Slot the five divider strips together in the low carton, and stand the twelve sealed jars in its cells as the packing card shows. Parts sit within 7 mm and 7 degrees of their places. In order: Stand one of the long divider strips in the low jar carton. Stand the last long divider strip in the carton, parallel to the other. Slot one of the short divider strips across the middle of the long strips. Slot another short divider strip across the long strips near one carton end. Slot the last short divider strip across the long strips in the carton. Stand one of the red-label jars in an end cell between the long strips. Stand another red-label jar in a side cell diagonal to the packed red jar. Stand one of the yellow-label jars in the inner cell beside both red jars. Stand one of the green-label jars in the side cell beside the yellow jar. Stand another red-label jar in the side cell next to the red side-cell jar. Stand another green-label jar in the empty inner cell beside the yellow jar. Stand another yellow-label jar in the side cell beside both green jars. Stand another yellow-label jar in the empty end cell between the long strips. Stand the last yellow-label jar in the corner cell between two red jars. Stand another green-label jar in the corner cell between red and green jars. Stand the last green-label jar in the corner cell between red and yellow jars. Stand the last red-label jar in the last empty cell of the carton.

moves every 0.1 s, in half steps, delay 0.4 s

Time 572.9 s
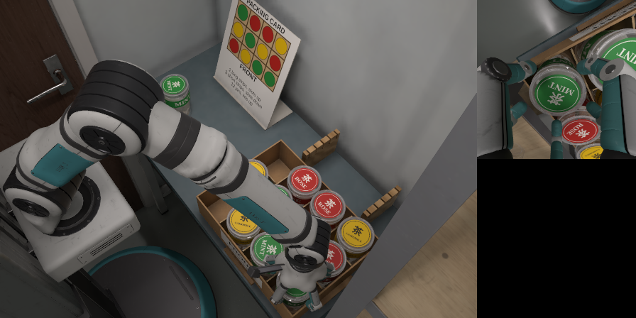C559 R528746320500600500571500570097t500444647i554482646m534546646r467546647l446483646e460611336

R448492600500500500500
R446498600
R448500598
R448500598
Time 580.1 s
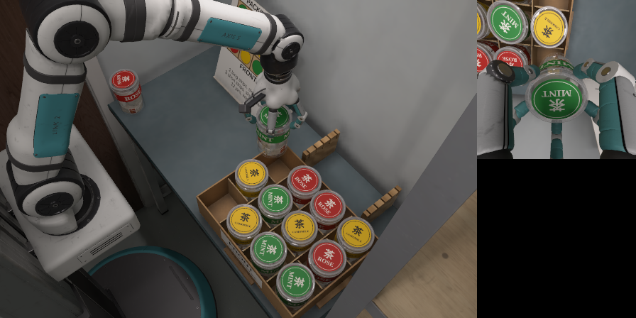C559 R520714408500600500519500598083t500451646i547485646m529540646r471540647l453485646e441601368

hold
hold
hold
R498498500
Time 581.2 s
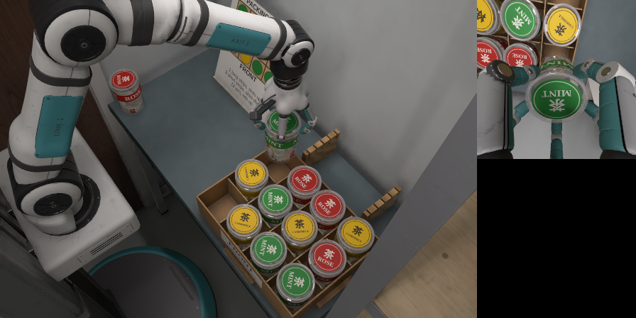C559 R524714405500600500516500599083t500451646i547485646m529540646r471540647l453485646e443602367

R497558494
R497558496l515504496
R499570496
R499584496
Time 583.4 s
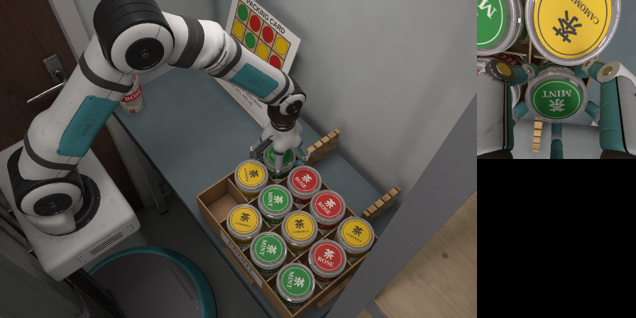C559 R524751404500600500515500599087t500449647i549485647m530542647r470542647l451484646e460614375

R474458513i501500500
R448464528
R426472541
R410484552
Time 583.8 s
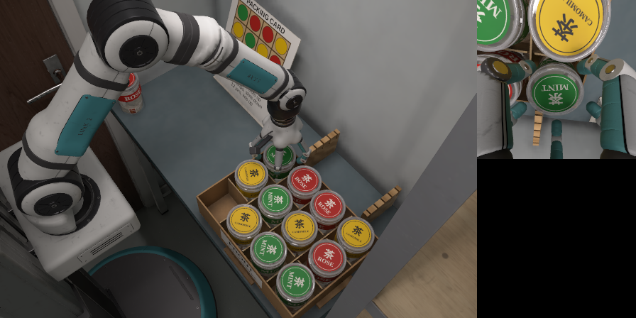C559 R524746405500600500515500599098t500443647i554482647m533546647r467546647l446483646e458613374

R405494557
R403498559
R405500559
R405500559
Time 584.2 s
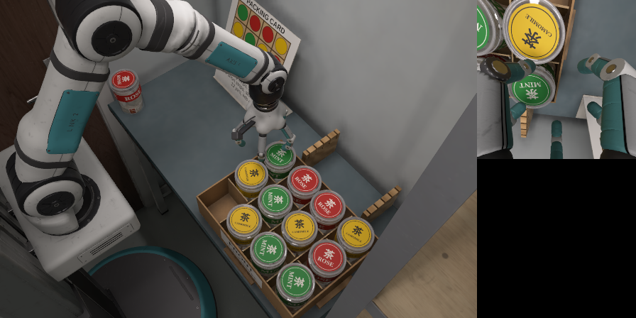C559 R511740412501600500515500599099t500443647i555482647m534546647r467547647l445483646e449607374

R405500557
R405500557
R405500559
R405498559
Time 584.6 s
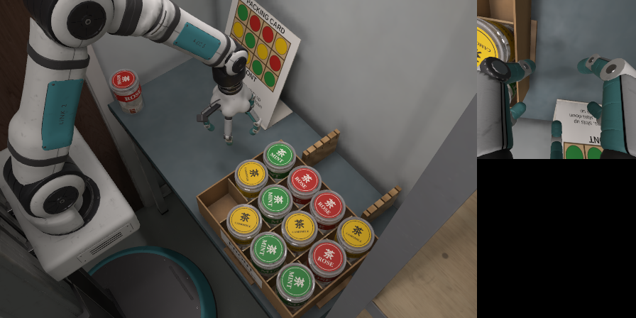C559 R491740425501600500515500599099t500443647i555482647m534546647r467547647l445483646e439603378

R405500557
R405500557
R405500559
R405498559503498504500
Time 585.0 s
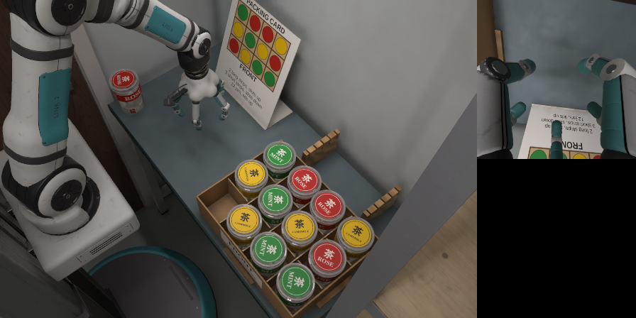C559 R470740438501600500515500599099t500443647i555482647m534546647r467547647l445483646e431601382

R405500557
R405500557
R405498559
R405498559
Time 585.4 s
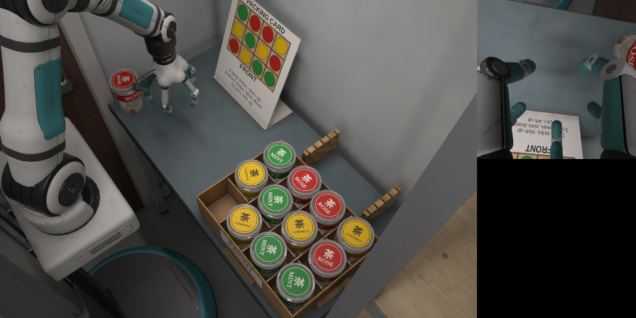C559 R450740450501600500515500599099t500443647i555482647m534546647r467547647l445483646e423602387

R407502557
R418514550
R433524541
R454526527
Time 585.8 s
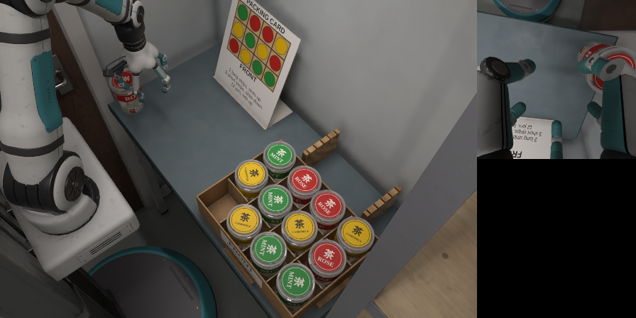C559 R429740463500600500514500599099t500443647i555482647m534546647r466547647l445483646e416603393

R472522515500498500500
R489512504
hold
hold
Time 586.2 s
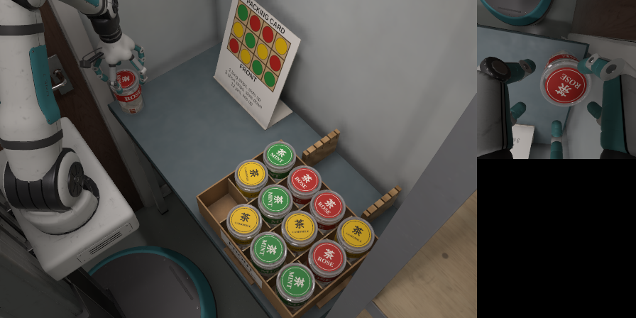C559 R412744473500600500514500599099t500443647i555482647m534546647r467547647l445483646e409608400

hold
hold
hold
R502498498
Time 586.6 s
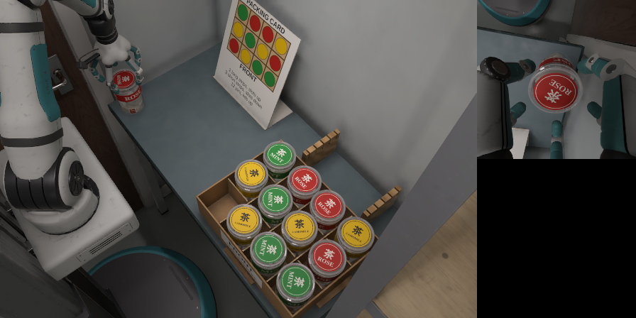C559 R410747475500600500514500599099t500443647i555482647m534546647r466547647l445483646e408610404

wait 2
R499498496
hold
R500504498t500504500i497501500m498497500r502497500l503501500
R502514498500502500500t500505500i495501500m497496500r503496500l505501500
R504522497t500505500
R502520498t500505500i495501500m497496500r503496500l505501500
R500514498t500505500i495502500m497496500r503496500l505502500
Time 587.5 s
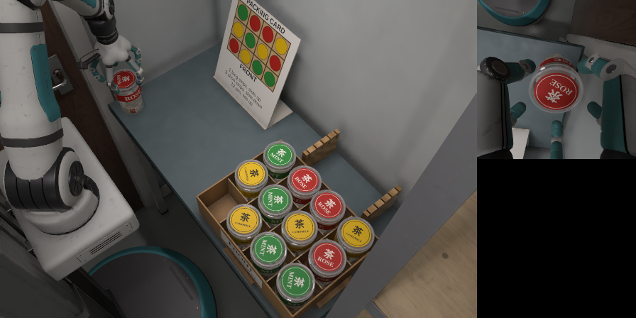C559 R410747475500600500514500599099t500443647i555482647m534546647r466547647l445483646e408610404

Rt500505500i495502500m497496500r503496500l505502500
R499492496t500501500i495502500m497496500r503496500l505502500
R501478496t500503499i496501499m497497499r502496499
R506468489500502500500t500507498i490503498m494492498r506491498l509503498
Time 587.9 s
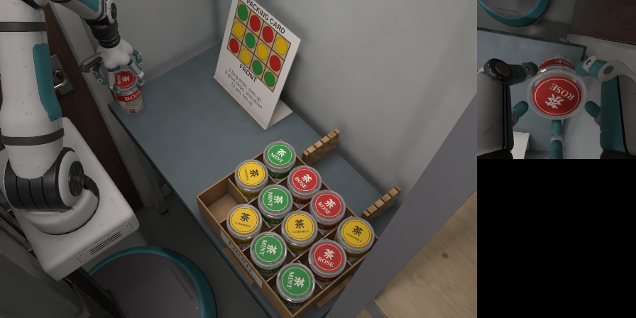C559 R411751475500600500514500599089t500448647i550483647m531543647r469543647l450484646e408612406

R516462477500506500500t500512497i485505496m490487496r510486496l515505496
R529458458500512500500t500512497i484505496m490486496l516505496
R543456439500516500500
R553452425500520500500t500511498
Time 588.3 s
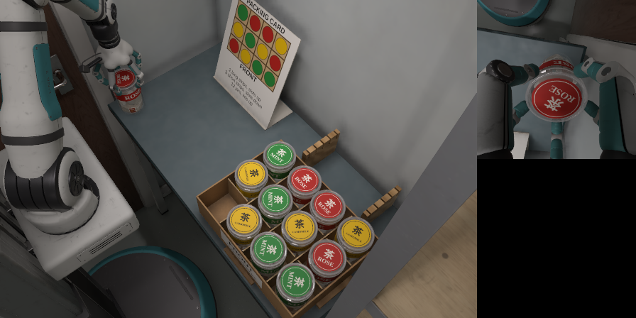C559 R410751475500600500514500599085t500450647i548484647m530541647r471541647l452485647e408612406

R556452420500522500500i485505497
R558450420500522500500
R558450422500522500500
R556450422500520500500
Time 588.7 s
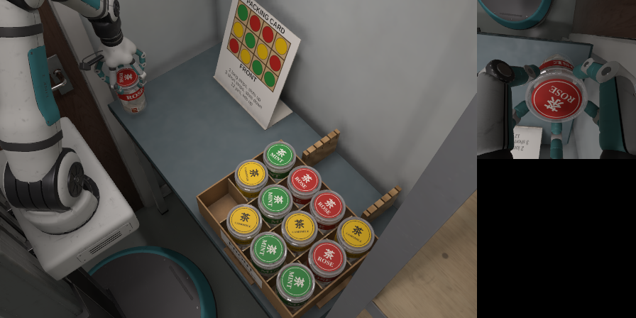C559 R417742467500600500522500598083t500451646i547485646m529540646r471540646l453485646e410605396

R556452420498520498500
R558452420498522498500
R558452420500522500500
R558452420500522500500
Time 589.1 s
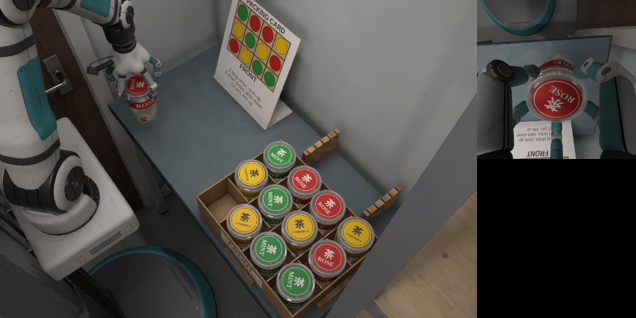C559 R429731450499600501538499593083t500451646i547485646m529540646r471540646l453485646e413597379

R558454420498522498500
R560462419498522498500
R563474415498522498500
R565486412498524498500
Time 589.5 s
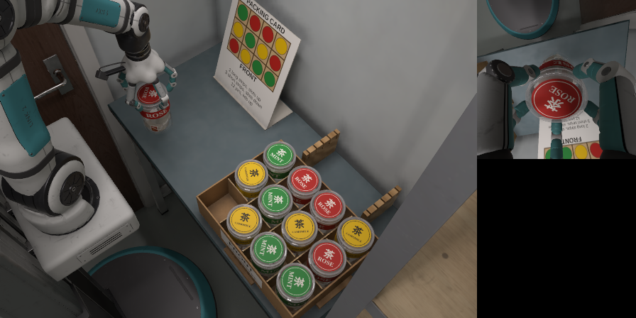C559 R442722434499600501552499586083t500451646i547485646m529540646r471540646l453485646e411593362

R567496412498524500500
R567500412500524500500
R567502412500524498500
R567500412498524498500
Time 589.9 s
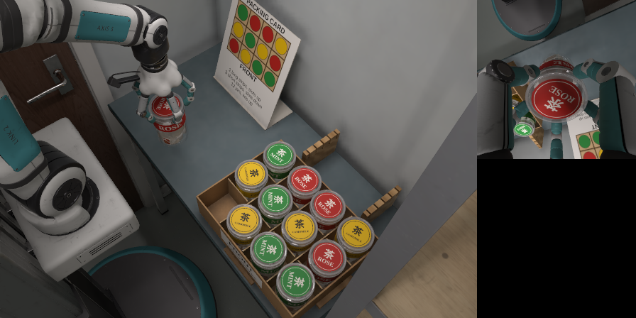C559 R454714417500600501565500576083t500451646i547485646m529540646r471540646l453485646e406592349

R567500412498524498500
R563500417498522498500
R557500426498520498500
R544500443498516498500
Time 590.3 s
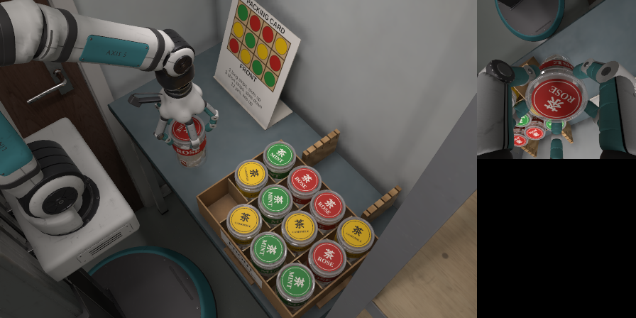C559 R468714399499600501578500563083t500451646i547485646m529540646r471540646l453485646e403592347

R531500459498510498500
R518500476500506498500
R508500490500502500500
hold
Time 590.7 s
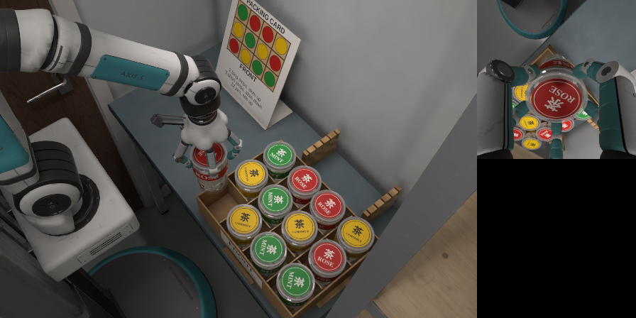C559 R481714382499600501587500549083t500451646i547485646m529540646r471540646l453485646e405592349

hold
hold
hold
hold
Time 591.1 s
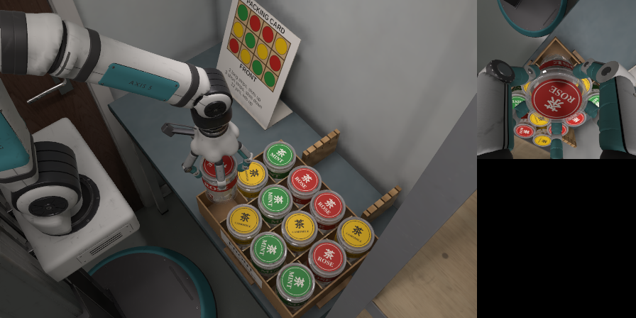C559 R486714376500600501589500545083t500451646i547485646m529540646r471540646l453485646e407592350

hold
R500500500
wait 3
R500516498
R500538498500500498500
R500554498
R500558498
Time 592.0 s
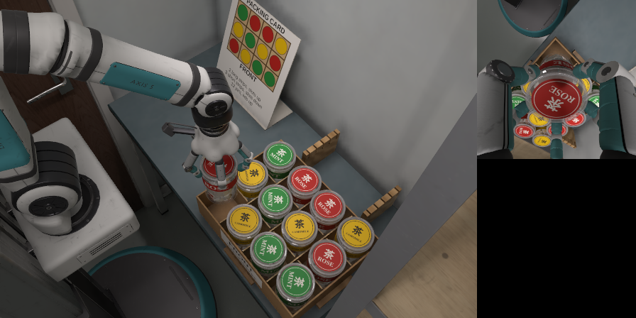C559 R486714377500600500589500545083t500451646i547485646m529540646r471540646l453485646e408592350

R500558498
R500558498
R502572498
R502584500
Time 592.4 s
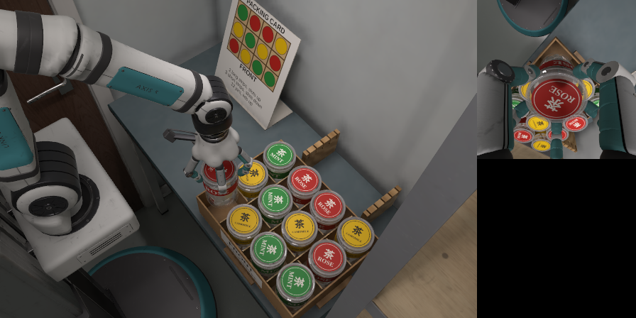C559 R486721377501600500589499545083t500451646i547485646m529540646r471540646l453485646e412592352

R502578500
R502560498
R499540496
R498526498
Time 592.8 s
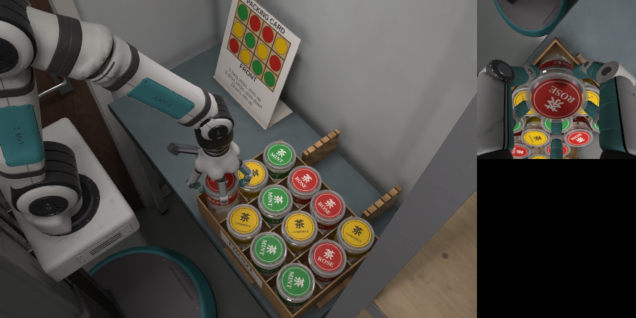C559 R486735376501600500589499545083t500451646i547485646m529540646r471540646l453485646e424594356

R498512498
hold
hold
R500500498t500508499i489504498m493490498r507490498l512503498
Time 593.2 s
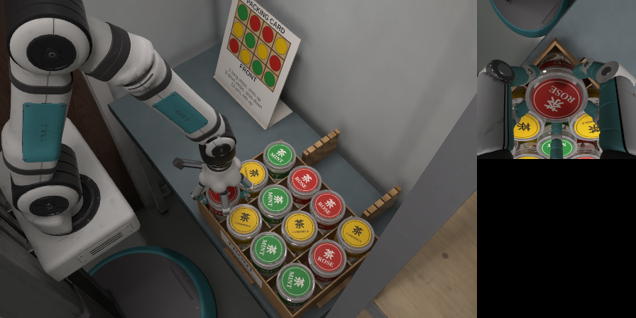C559 R486749376500600500589500545083t500451646i547485646m529540646r471540646l453485646e438598360

Rt500503500i496501500m497497500r503496500l504501500
Rt500499500i501500500m500501500r500501500l499500500
R498500498
R496500499t500499500m500501500r499501500l499500500
R494498499500498500500t500499500i501500500m500501500
R496484499t500497500i503499500m502502500r498502500l497499500
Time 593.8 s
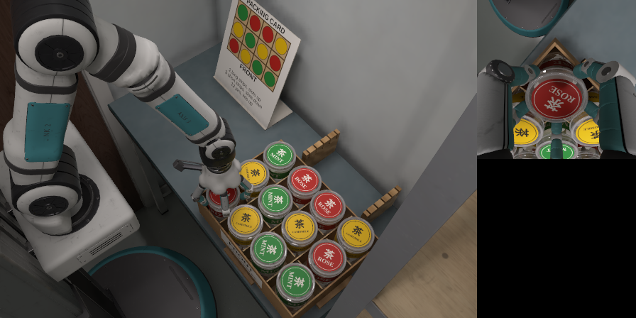C559 R486751377501600500589499545084t500451647i547484647m530540647r471541647l453485646e439599361

R498468498t500493500i507498500m504505500r496505500l493497500
R500444498500502500500t500494500i506498500
R500428498500504500500l496498500
R496416509500510500500m501501500r499501500
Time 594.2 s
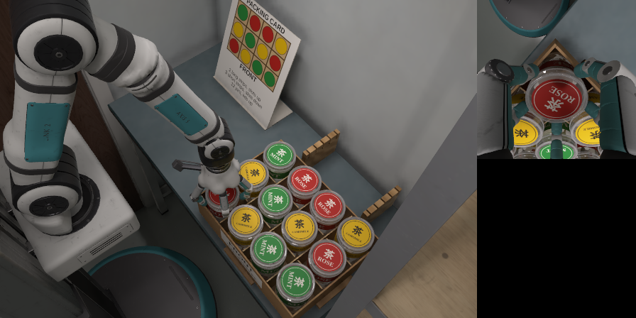C559 R486751377501600500589499546087t500449647i549484646m530542647r470542647l451484646e439599361

R490412520500520500500
R485410529500526502500
R481410536500530502500
R479410539500532502500
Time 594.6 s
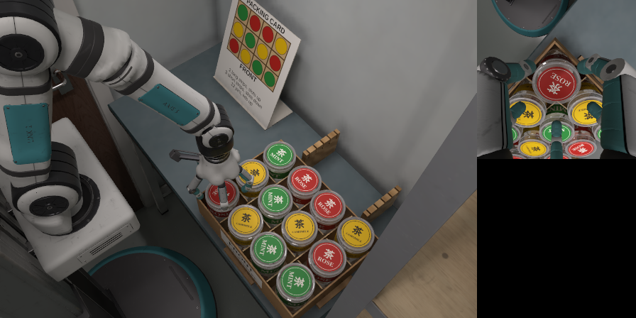C559 R486738377501600500590499544099t500443646i554482646m534546647r466547647l445482646e429595357

R481414536500532502500
R483424530500528502500
R486436525500522502500
R489454518500516502500
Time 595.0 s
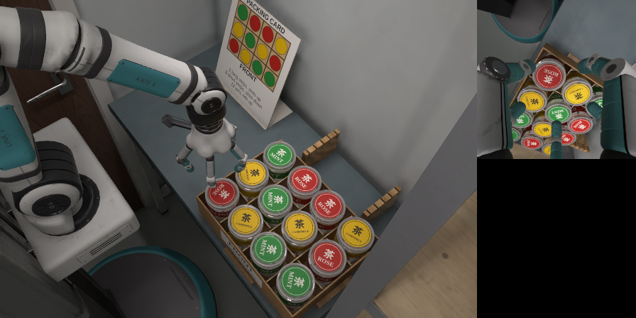C559 R482719384501600500597499525099t500443646i555482646m534546647r466547647l445482646e412592352

R494470511500510500500
R499486504
hold
R500500498500500502500
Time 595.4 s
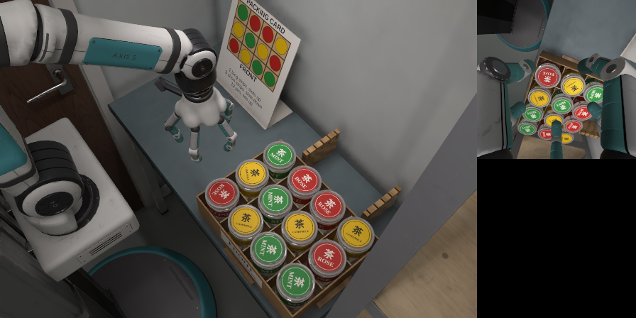C559 R478703390500600500600500506099t500443646i555482646m534546647r466547647l445482646e401592347

hold
hold
hold
hold
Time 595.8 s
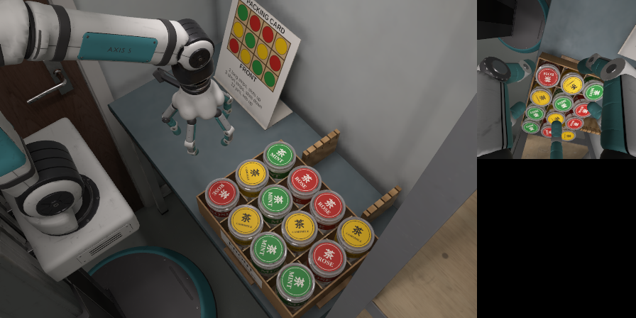C559 R478701392500600499600500503099t500443646i555482646m534546647r466547647l445482646e399592346

hold
hold
hold
hold
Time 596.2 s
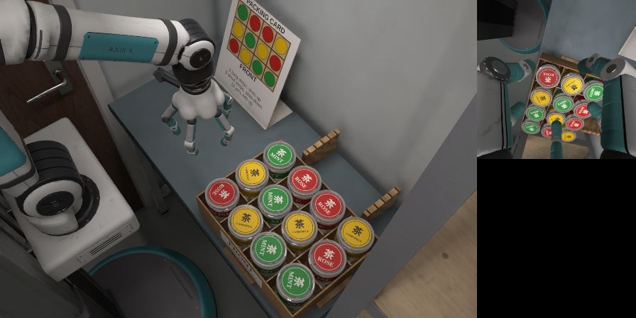C559 R478701392500600499600500503099t500443646i555482646m534546647r466547647l445482646e400592346

hold
hold
hold
hold
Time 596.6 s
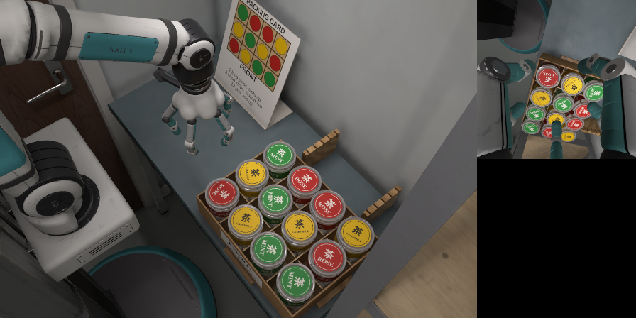C559 R478701392500600499600500503099t500443646i555482646m534546647r466547647l445482646e400592346

done
